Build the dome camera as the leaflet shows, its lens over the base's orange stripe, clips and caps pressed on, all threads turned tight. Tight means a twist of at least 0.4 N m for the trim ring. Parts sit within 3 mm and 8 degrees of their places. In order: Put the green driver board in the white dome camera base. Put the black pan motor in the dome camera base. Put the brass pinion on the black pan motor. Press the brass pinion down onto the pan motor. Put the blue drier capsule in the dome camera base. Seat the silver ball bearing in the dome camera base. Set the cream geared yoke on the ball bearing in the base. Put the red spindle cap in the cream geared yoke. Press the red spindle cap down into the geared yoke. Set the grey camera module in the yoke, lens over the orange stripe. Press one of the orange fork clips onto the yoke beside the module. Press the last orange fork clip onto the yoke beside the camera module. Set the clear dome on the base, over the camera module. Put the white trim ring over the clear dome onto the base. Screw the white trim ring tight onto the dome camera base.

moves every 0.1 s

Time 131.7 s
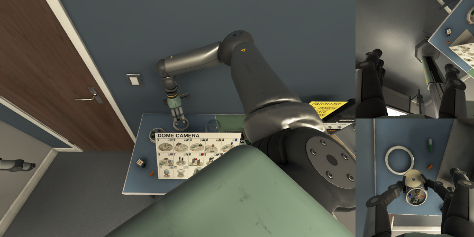C552 R495644372516598492524488404043t500469644i523578645m500529646r477578645e543541351 L390575262500600499586501551126t500576645i523426647m500426647r477426647e376500189

R464517484501465499500
R460518482501461499500
R459519481501460500500
R460520481501459500500
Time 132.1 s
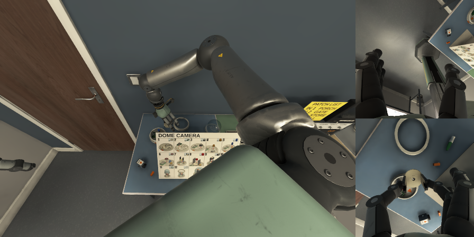C552 R477654364519598505577488438043t500469644i523578645m500529646r477578645e527543349 L390575262500600499586501551126t500576645i523426647m500426647r477426647e377500189

R462520482501459500500e458503488
R463521483501460500500e463506488
R471521487501468500500e477517493
R482521491501479501500e487519496
